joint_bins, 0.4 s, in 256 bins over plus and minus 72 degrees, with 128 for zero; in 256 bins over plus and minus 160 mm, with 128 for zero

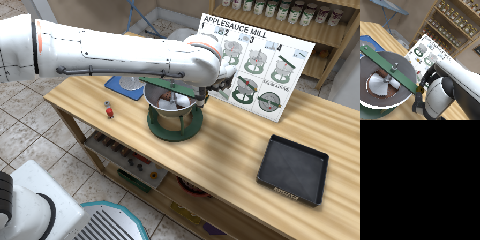R joints 29 16 97 26 52 -83, 656 -196 181, 4 0 -100, 96 29 4, 8, tips 25 46 154, 26 86 155, 9 64 89, -14 60 80, -31 59 72. Torso joints 462. Base. Camera 212 -464 729, 46 40 -79, 62 -79 -3

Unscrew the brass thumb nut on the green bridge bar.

131 151 95 109 185 66 0 128 128 128 128 128 128 128 128 128 128 128 128 128 128 128 128 128 128 128
